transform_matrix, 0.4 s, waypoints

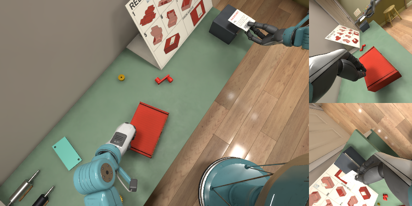R 559 -419 125, 100 4 -2, -2 -1 -100, 0, tips 15 40 124, 21 49 125, 5 53 125. L 613 203 113, 4 -8 -100, -39 92 -9, 0, tips 14 -42 124, 22 -51 125, 5 -51 125. Base. Camera 488 223 770, 21 -24 -95, -75 -66 0
right matrix: 0.039 -0.021 0.999 0.559 -0.999 -0.009 0.039 -0.419 0.008 -1.000 -0.022 0.125; gripper: 0.000; thumb: 0.015 0.040 0.124; index: 0.021 0.049 0.125; middle: 0.005 0.053 0.125
left matrix: -0.919 -0.394 0.036 0.613 -0.395 0.915 -0.078 0.203 -0.002 -0.086 -0.996 0.113; gripper: 0.000; thumb: 0.014 -0.042 0.124; index: 0.022 -0.051 0.125; middle: 0.005 -0.051 0.125
base: 0.000 0.000 0.000

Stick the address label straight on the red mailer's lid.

right matrix: 0.088 -0.070 0.994 0.563 -0.996 -0.019 0.087 -0.325 0.013 -0.997 -0.071 0.121; thumb: 0.017 0.055 0.119; index: 0.020 0.039 0.121; middle: 0.005 0.048 0.122
left matrix: -0.919 -0.392 0.034 0.614 -0.394 0.916 -0.077 0.203 -0.001 -0.084 -0.996 0.113; thumb: 0.015 -0.045 0.123; index: 0.021 -0.048 0.124; middle: 0.005 -0.052 0.125
